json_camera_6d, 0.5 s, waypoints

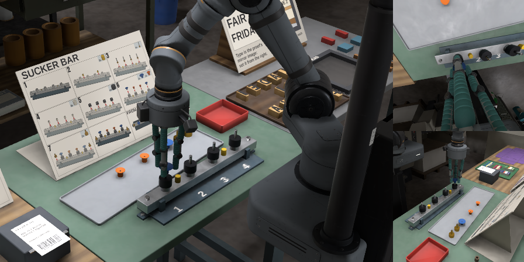R -75 85 1607, -5 85 53, 16 -52 84, 34. Camera 1046, 5 -85 -53
{"arm": {"position": [-0.075, 0.085, 1.607], "rotation": [-0.986, -0.127, 0.110, 0.161, -0.516, 0.841], "gripper": 0.034}}

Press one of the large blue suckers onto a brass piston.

{"arm": {"position": [-0.075, 0.081, 1.605], "rotation": [-0.986, -0.126, 0.110, 0.160, -0.517, 0.841], "gripper": 0.024}}
